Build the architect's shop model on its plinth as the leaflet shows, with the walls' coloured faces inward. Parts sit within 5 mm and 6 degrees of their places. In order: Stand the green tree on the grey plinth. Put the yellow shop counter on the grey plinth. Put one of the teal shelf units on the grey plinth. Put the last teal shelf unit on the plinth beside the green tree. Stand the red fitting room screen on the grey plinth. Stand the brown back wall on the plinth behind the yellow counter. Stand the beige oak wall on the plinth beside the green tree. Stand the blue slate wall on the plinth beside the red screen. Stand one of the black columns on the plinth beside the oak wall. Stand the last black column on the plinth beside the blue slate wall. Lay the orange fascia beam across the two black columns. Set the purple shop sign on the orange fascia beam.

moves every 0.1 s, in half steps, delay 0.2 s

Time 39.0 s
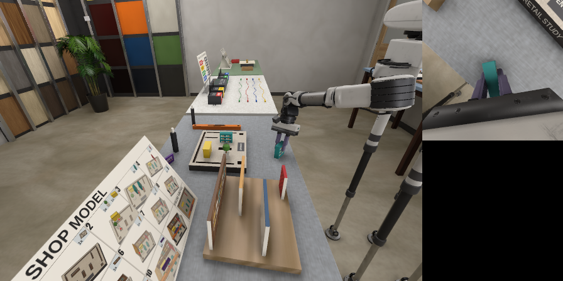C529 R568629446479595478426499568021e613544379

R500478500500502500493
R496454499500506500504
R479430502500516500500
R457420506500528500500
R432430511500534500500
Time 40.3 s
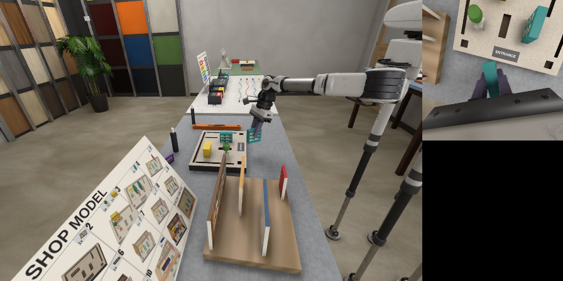C529 R534609450470595492473500596021e609540384

R401506517500540500500
R398516517499538502500
R403528513501534503500
R433538509501524503500
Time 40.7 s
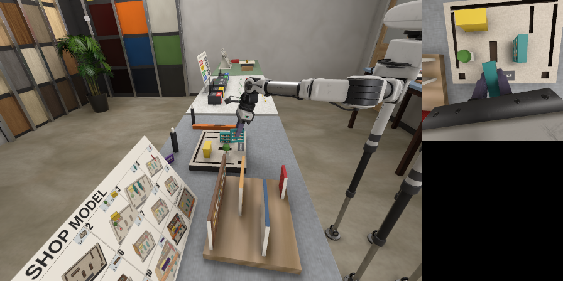C529 R515610453469595500500500600021e601546391

R466542503500514500500
R489530502
R499516502
hold
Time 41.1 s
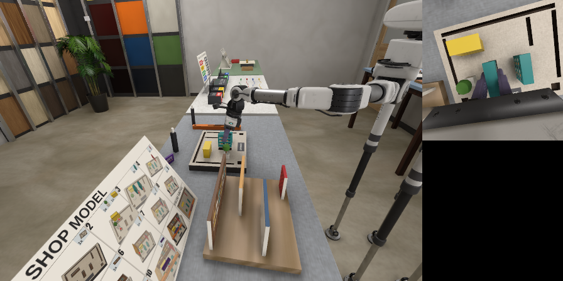C529 R503617455469595504515500599021e595553398

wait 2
R500500500
R500504500502500501500
R503508499
R503510499
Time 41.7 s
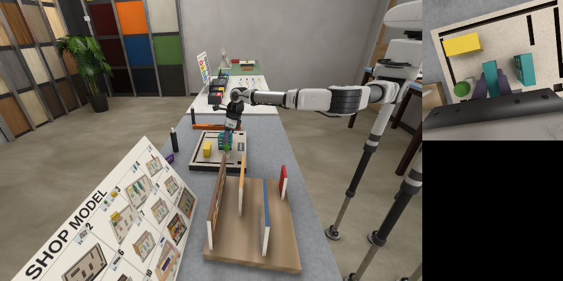C529 R503618455469595504515500599021e594554399

R500508500
R499508502
R500510500
R500512500
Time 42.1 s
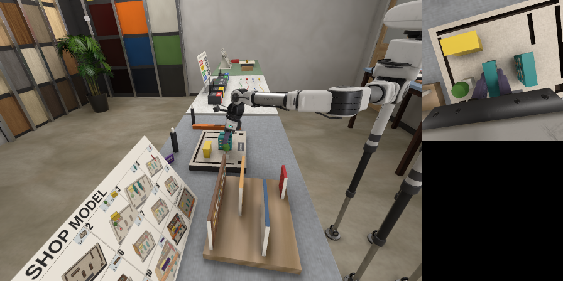C529 R503620455469595505515500599021e595555398

R500512500
R500512500
R500510500
hold
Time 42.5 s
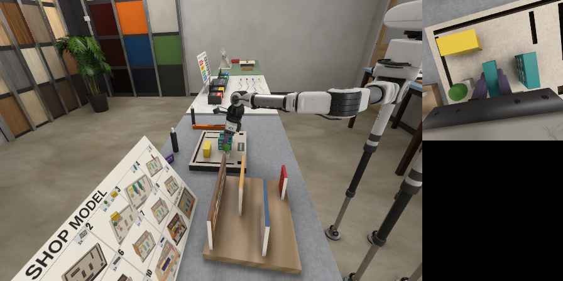C529 R503622455469595505515500599021e595556398

hold
R500502500500500500514
hold
hold
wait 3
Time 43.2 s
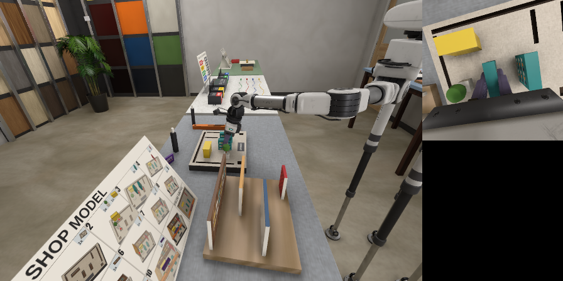C529 R503623455469595505515500599021e594557398

R500502500
hold
hold
hold
R500474500
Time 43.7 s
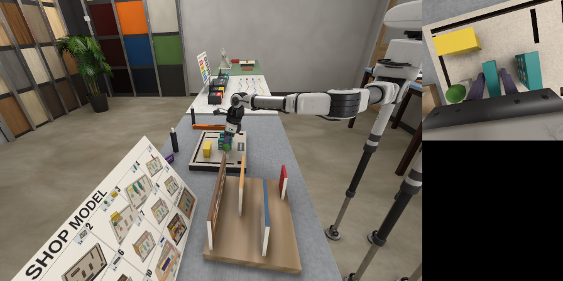C529 R503624455469595505515500599035e594557398

R501446498499502502504
R506416492493510500500
R511408484488520496500
R523414467485528497500
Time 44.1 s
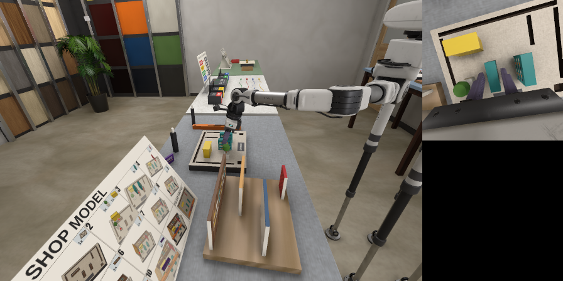C529 R503617454468595505516501599035e595554398

R532436450482534497500
R539458437480536498500
R540472435480536498500
R540484435481536499500
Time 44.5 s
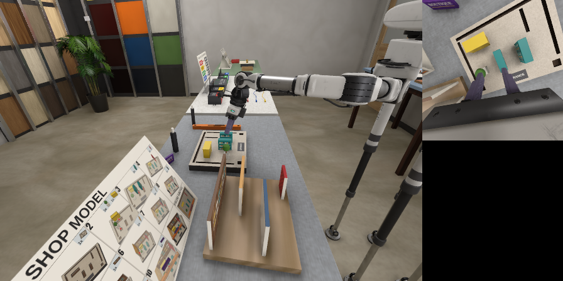C529 R509601447470596500536511593039e599545395

R539488437483538500500
R539494440484538499500
R538498441484538499500
R538500441483536496500
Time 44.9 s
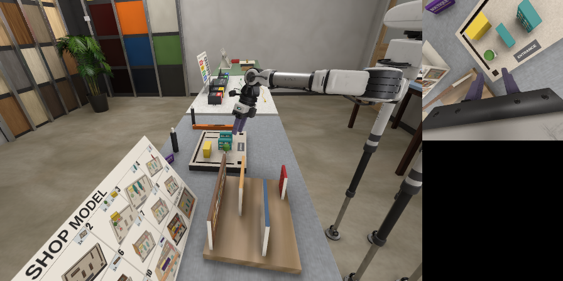C529 R517598434470595495558523578039e608540386

R535500442483536496500
R537500443483536493500
R537500443481536492500
R537500443481536489500
